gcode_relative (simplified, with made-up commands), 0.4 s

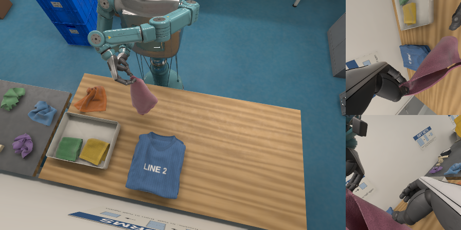R 453 -61 1091, 76 63 -15, 64 -77 0, 36, tips 15 22 124, 21 73 126, 4 73 125. L 534 47 1217, -11 86 -50, -92 11 39, 0, tips 16 -46 122, 21 -56 125, 3 -53 124. Base. Camera 980 336 1982, -36 -8 -93, -20 98 -1

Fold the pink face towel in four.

T1 G91 G1 X5.9 Y55.1 Z22.9 A0.9 B-1.5 C-12.3 S37.6
